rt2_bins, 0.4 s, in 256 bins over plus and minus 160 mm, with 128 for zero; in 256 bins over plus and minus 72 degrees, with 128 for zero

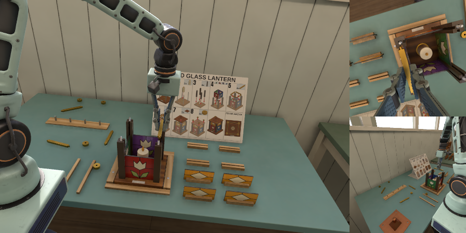R 299 -343 219, 1 1 -100, 0 100 1, 11. Base. Camera -375 -401 657, 86 2 -51, 7 -99 8

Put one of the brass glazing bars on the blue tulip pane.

0 128 128 119 128 128 128 254 128 128 128
